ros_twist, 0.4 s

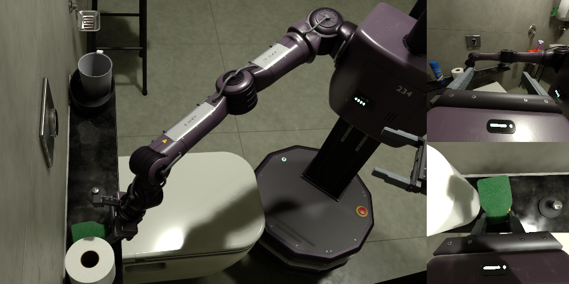R 747 -377 19, 34 -31 -89, -66 -75 1, 46. L 345 67 393, 23 -97 -7, -97 -23 -3, 110. Camera 1066 1 1150, -53 -24 -81, -59 80 14

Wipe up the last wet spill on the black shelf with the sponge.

right_twist: {linear: {x: -0.028, y: -0.029, z: 0.000}, angular: {x: 0.00, y: 0.00, z: -0.14}}
right_gripper: {position: 0.045}
left_twist: {linear: {x: 0.002, y: 0.002, z: -0.001}, angular: {x: 0.00, y: 0.00, z: 0.00}}
left_gripper: {position: 0.110}
